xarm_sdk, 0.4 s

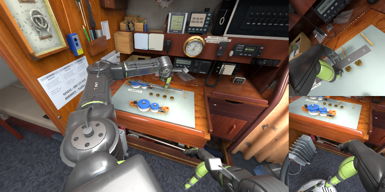R 282 141 63, -42 30 -86, 73 67 -12, 96, tips 15 -12 123, 21 106 124, 4 106 125, -13 107 122, -28 104 102. L 505 540 106, 1 1 -100, -75 -67 -1, 21, tips 15 -29 124, 24 -65 125, 6 -65 125, -10 -43 56, -22 -42 51. Base. Head 59 38. Camera 65 78 528, 40 67 -62, 86 -51 0
right.set_servo_cartesian([282.2, 141.2, 63.3, -171.9, -30.1, 128.4])
right.set_gripper_position(850)
right.move_thumb(15.0, -12.0, 123.1)
right.move_index(21.1, 105.7, 124.2)
right.move_middle(4.0, 106.3, 125.3)
right.move_ring(-12.5, 106.7, 121.6)
right.move_little(-28.1, 104.4, 102.2)
left.set_servo_cartesian([505.1, 540.3, 106.3, -179.5, 0.0, -48.3])
left.set_gripper_position(186)
left.move_thumb(15.2, -29.2, 124.2)
left.move_index(23.5, -65.2, 125.4)
left.move_middle(6.4, -65.2, 125.0)
left.move_ring(-9.9, -43.3, 55.7)
left.move_little(-22.1, -42.1, 50.7)
base.move(0.0, 0.0, 0.0)
head.move(59.4, 38.5)

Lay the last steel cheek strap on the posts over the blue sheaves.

right.set_servo_cartesian([281.9, 141.1, 63.3, -171.9, -30.1, 128.4])
left.set_servo_cartesian([410.1, 523.5, 106.0, -180.0, 0.0, -48.3])
left.set_gripper_position(58)
left.move_thumb(16.1, -45.2, 120.0)
left.move_index(22.5, -56.7, 123.3)
left.move_middle(5.6, -56.9, 122.0)
left.move_ring(-10.0, -42.8, 55.9)
left.move_little(-21.8, -42.2, 50.6)
base.move(0.1, -0.1, 0.0)
